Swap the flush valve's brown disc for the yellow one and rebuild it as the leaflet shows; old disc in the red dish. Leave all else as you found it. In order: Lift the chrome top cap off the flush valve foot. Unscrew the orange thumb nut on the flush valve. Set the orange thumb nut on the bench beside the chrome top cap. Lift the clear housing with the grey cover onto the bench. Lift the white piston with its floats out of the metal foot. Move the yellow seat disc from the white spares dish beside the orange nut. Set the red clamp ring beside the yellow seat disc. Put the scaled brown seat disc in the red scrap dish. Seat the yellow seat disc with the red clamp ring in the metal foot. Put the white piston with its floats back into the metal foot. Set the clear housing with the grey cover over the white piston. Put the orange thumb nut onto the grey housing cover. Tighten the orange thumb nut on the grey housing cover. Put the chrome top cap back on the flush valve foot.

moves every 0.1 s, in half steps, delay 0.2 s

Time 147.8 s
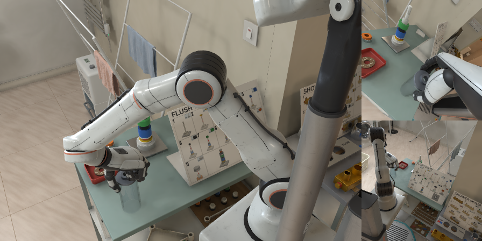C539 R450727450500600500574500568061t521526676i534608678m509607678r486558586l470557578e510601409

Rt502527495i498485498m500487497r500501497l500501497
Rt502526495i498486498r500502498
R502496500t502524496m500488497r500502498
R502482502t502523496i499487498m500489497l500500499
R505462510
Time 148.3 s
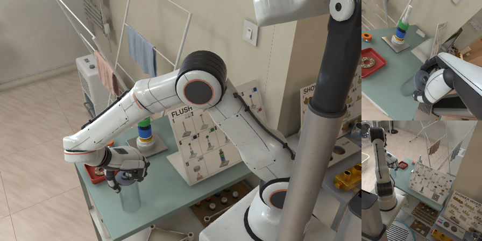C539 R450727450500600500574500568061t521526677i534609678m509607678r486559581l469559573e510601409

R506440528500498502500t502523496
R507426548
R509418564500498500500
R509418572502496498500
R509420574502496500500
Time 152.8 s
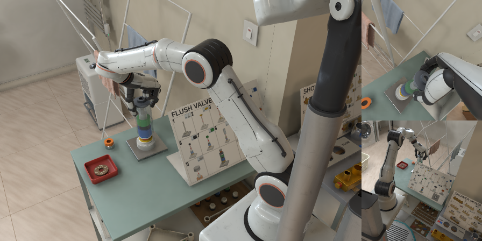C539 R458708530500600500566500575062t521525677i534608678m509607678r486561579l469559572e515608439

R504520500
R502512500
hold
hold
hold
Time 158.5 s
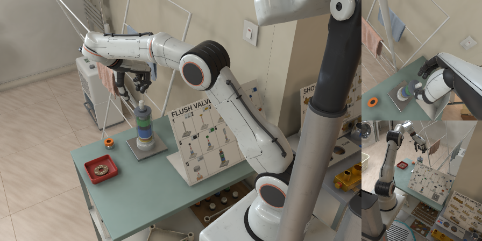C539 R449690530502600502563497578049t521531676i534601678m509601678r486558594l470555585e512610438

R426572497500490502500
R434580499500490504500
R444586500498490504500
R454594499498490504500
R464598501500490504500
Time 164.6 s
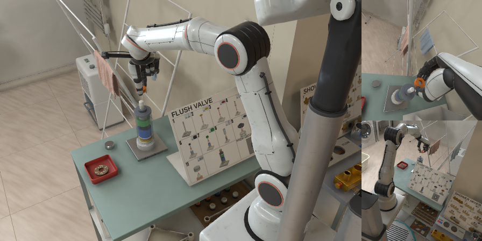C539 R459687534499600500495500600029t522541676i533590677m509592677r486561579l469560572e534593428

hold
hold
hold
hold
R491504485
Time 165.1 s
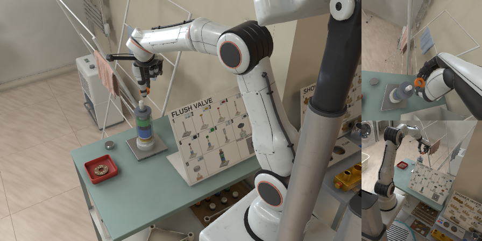C539 R461689534500600500494500600029t522541676i533590677m509592677r486561579l469560572e535593428

R480510471
R482520475
R491524487
R500526496
R502520498
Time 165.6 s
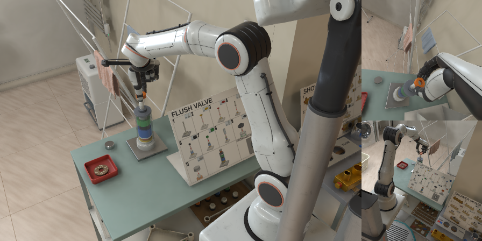C539 R458692530500600500494500600029t522541676i533590677m509592677r486561579l469560572e534593427

R504518500
R502516500
R502520500
R502522498
R504520498
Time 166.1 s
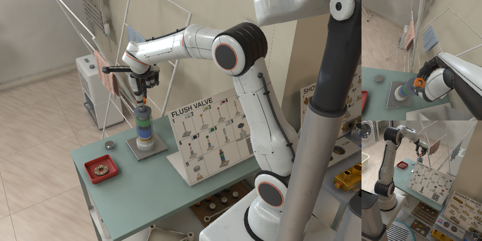C539 R457698529500600500494500600029t522541676i533590677m509592677r486561579l469560572e532594429

R502514500
R502506500
hold
hold
R504496500500498500500t501522494i499488497m499489496
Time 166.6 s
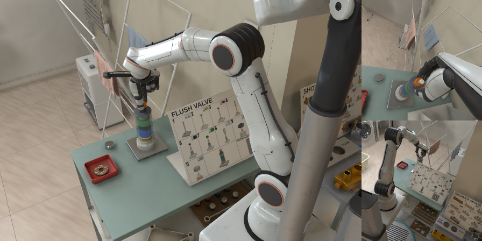C539 R458702529500600500494500600029t522541676i533591677m509592677r486561579l469560572e531595430

R502496500t500508498i500496499m500496499
R482496499t500499500i500501500m500501500
R459498493t500499500i499501500
R458498471t502499500i500503500m500502500
R475502454t501498500i500504500m500501499
R500500474t500494500i500507500m500503499r500499502l500499502
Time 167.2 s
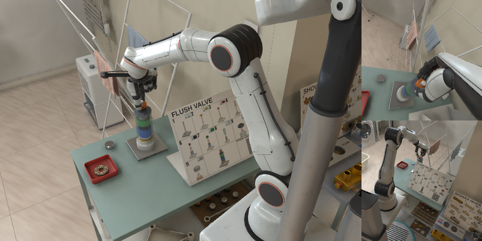C539 R454702529500600500494500600032t521539676i533591677m509595678r486561579l469560572e529596431

R518500505t500494500i500507500m500500498r500500505l499500504
R533500518t500495501i500506501r500498505l500498505
R543500513m499497498r500497509l502497508
R542500505i500501500l502497505
R542498501500502500500m499496499r499501505l501499503
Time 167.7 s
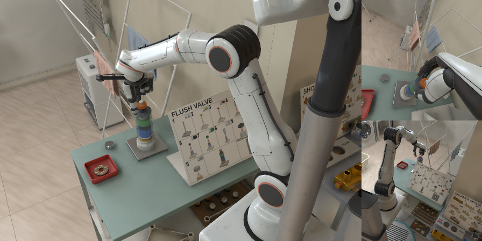C539 R453702527500600500493500600048t522533676i533600678m510604678r486560584l468559576e530595429

R540498499r500500503l500500502
R542500495m500499501r500500503l500500503
R537500485m500501501r500499502
R529498480i500496500r500499501l501499501
R510498505l501499501
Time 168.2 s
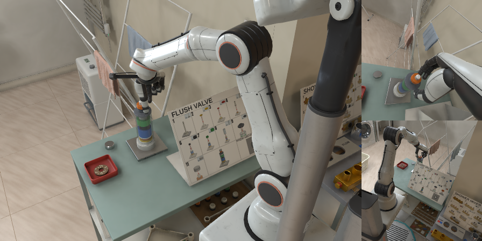C539 R463702527500600500493500600049t521532677i534604678m509600677r486558592l469556583e535592427

R493498539i500495500
R484500557i500498500
R482500553i500501500
R479498520
R477496484
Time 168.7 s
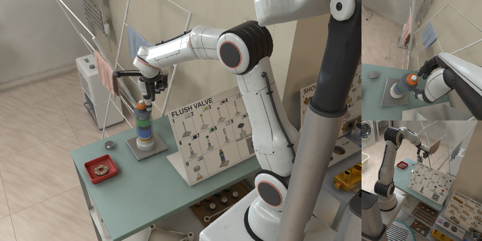C539 R465702532500600500494500600047t521532677i534599678m509601678r486557594l470555585e534594430

R464496476
R457498489
R457498509t505503499
R465498519t506507499
R477498494t505510499
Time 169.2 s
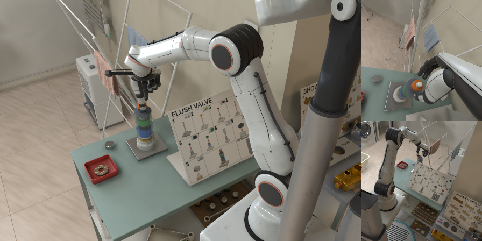C539 R457703533501600500494500600053t518527677i534601678m509601678r486557594l470555585e530596432

R489496459t502510499
R494496438t500504500
R494498442t498499500
R504500478t498497500
R519500511t498497500
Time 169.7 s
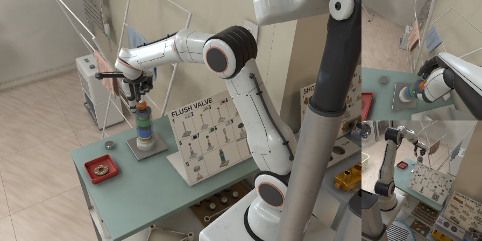C539 R451702527500600500494500600045t524535676i534601678m509601678r486557594l470555585e528596430

R533502520m500495499
R543500513m500495499
R544498505
R542498503m499495499
R540500499m499495499
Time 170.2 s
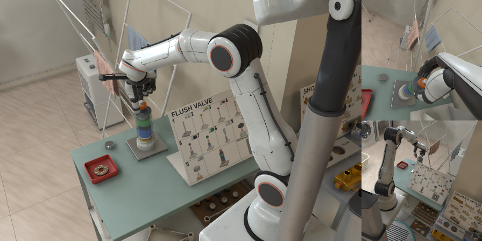C539 R455703527500600500493500600049t522532676i534601678m510604678r486557594l470555585e531595429

R542500495m500499500
R539500485i499497499m500502500
R529498482i499496499
R511498507i499495499
R493498541i499495499
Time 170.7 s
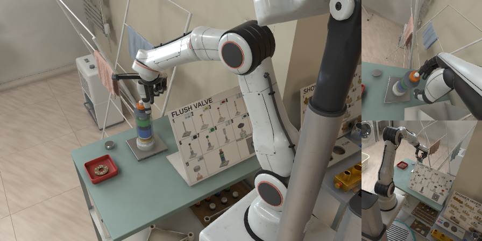C539 R465703526500600500493500600049t521532676i534604679m509599677r486557594l470555585e537592426

R484500557i500498500
R482500553i500501500
R479498520
R477496484
R466496476t503502500
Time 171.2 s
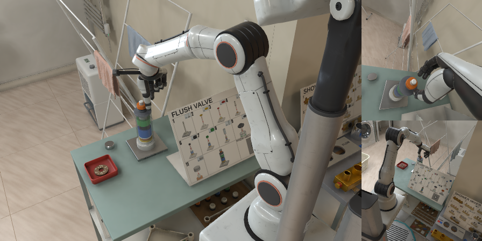C539 R464703535501600499494501600048t521532676i533599678m509601677r486557594l470555585e533595432

R457498489
R457498509t505504500
R463498519t506507500
R477498494t505510499
R489498459t502510499
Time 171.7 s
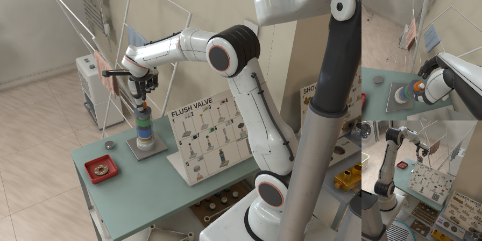C539 R455703533501600500494500600055t519525677i533600678m509601677r486557594l470555585e528598433

R492496438t500504500
R494498442t498498500
R506500477
R521500511t498497500m500497500
R533502520
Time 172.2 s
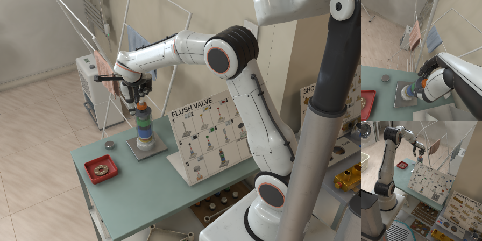C539 R450703525500600501494499600047t523535677i533601678m509604678r486557594l470555585e528596429

R541500513m499495499
R545498507m499495499
R544498503m499494499
R540500499
R542500495i500498500m500499500
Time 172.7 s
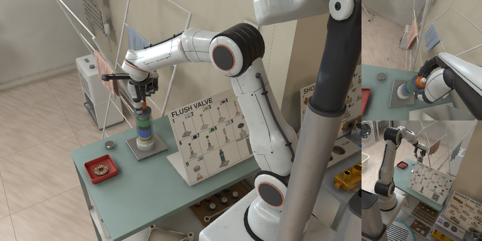C539 R457703527500600500493500600049t522532677i533601678m509603678r486557594l470555585e532594429

R537500485m500502500
R529498482i500496500
R511498507i499495500
R493498537
R492500533
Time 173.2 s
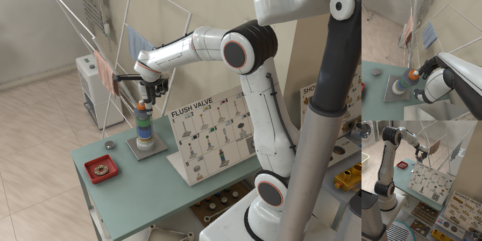C539 R467703525500600500494500600049t522532677i534604678m508600678r486557594l470555585e537591425

Ri500501500m500501500
R502496498
hold
R500498504
R494500525
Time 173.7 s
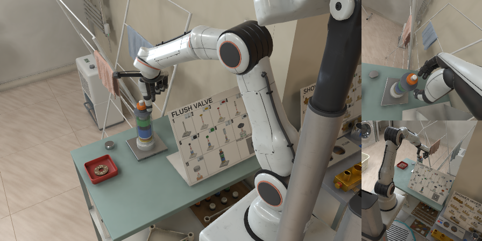C539 R466703530500600500494500600048t521532677i533600678m509601678r486557594l470555585e535593429

R487500539
R481500517
R477498486
R466496478t503502500
R457498489
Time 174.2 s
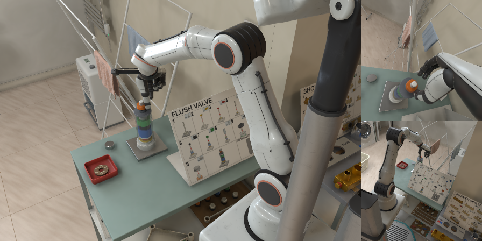C539 R463703535501600499494501600050t519530677i533601678m509601678r486557594l470555585e532596433

R457498509t506504500
R463498517t506507500
R477498492t505510499
R489496459t502510499
R494496440t500504499
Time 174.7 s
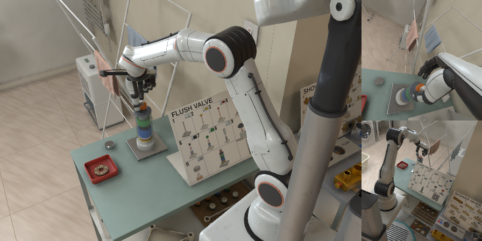C539 R453703534501600500494500600053t522527677i533601678m509601678r486557594l470555585e527599434

R496498444t498499500
R506500477t497497500
R519500509
R533502520t499498500m500494499
R543500513
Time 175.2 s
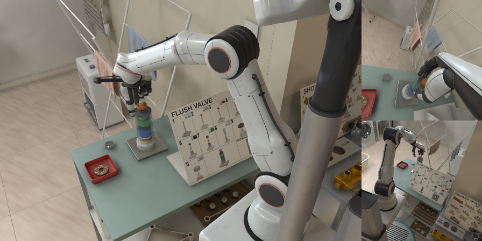C539 R450703524500600501493499600048t522534676i533601678m509606679r486557594l470555585e528596429

R542498505m500495499
R542498503m499494499
R542500501
R544500495m500499500
R539498485m500502500
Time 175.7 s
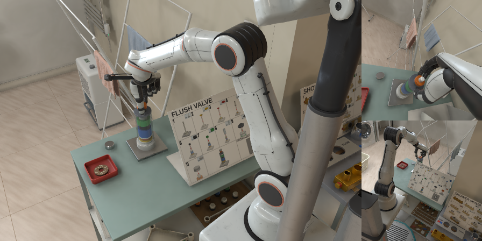C539 R459703527500600500493500600048t521532676i534602679m509600678r486557594l470555585e533594428

R529498482i500496499
R509498507
R491498541i500495499m500501501
R484500557i500498499
R484500553i500501500m500501500
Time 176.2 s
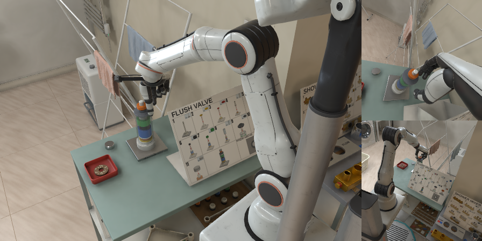C539 R467703526500600500494500600048t521532676i534601678m509600677r486557594l470555585e537591426

R479498518
R475496484
R466496478
R457498491t505502500
R459498509t506504500
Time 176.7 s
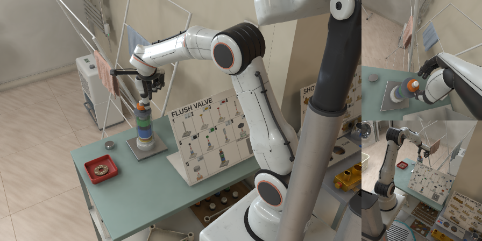C539 R461704534501600499494501600049t518531676i534601678m509601678r486557594l470555585e532596432

R465498517t506507500
R477498494t504510499
R487498459t502510499
R492496438t500504500
R494498444t498498500
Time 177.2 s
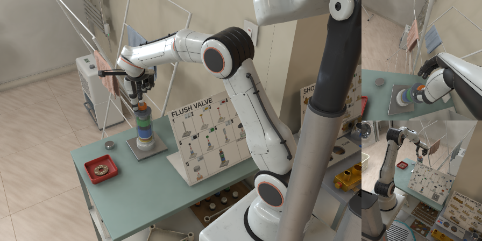C539 R452704534501600499494501600049t523531677i534601678m509601678r486557594l470555585e527599434

R506500477
R521500511t498497500
R533500520m500495499
R541500513
R543500507m499495499
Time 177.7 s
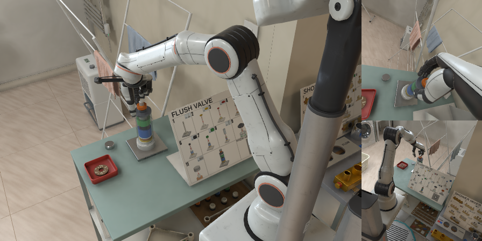C539 R451703525500600501493499600049t522532676i534601678m509604678r486557594l470555585e529596429

R542498503
R542498499m499495499
R542498495m500499500
R539498485m500502501
R529500482i499496500
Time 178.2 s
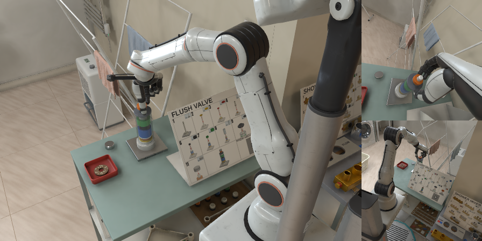C539 R461704527500600500493500600049t522532676i535604678m508599677r486557594l470555585e534593428

R509500507i499495500
R491498541
R484498557
R484500551i500501500
R479498518
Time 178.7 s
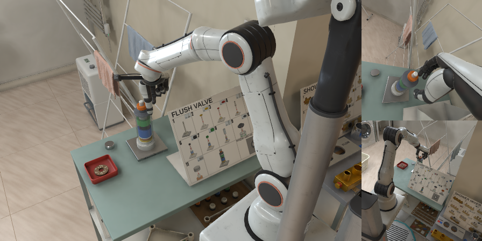C539 R466704529500600500494500600047t522532676i533599678m509601678r486557594l470555585e535593428

R475496486i500502500
R466496478i500501500
R457498489
R457498509t506504500
R463496517
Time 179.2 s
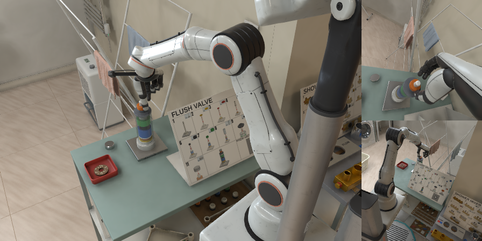C539 R460704533501600500494500600051t517529677i533601678m509601678r486557594l470555585e531596432

R477496494t505510500
R489498459t502510499
R492496438t500504500
R494498444t498499500
R506500477t498497500
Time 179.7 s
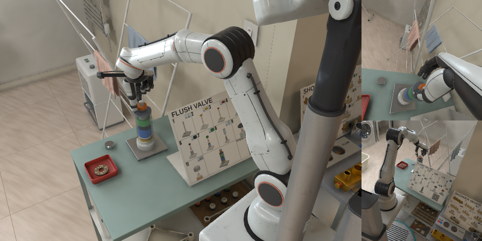C539 R451704531501600500494500600046t524534677i534601678m509601678r486557594l470555585e527598432

R521502511m500497499
R533502520m500495498
R541500513m500495498
R542498505
R542498503m499495499
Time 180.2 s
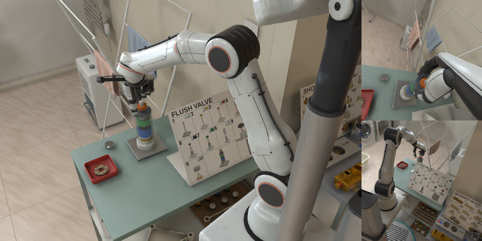C539 R453704527500600500493500600049t522532677i534601678m509604678r486557594l470555585e529596430

R542498499m499495499
R542500495m500499500
R537500485i499496499m500502501
R529500482
R511498507i500495499
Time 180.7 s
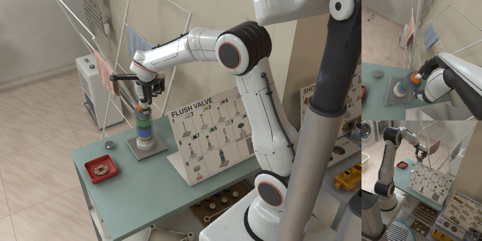C539 R463704527500600500493500600048t522532677i534604679m509599677r486557594l470555585e535593427

R493498537
R490498533t499500500
R499498510i500501500
hold
hold
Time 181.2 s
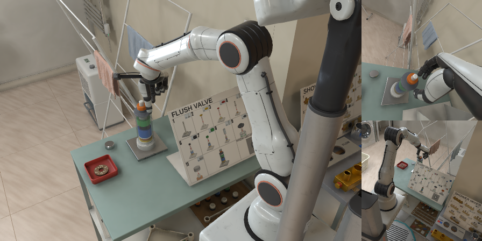C539 R465704530500600499494501600047t522532677i534599678m509601678r486557594l470555585e535593429

R494500525
R485500543
R479500520
R475498484
R466496478t503501500
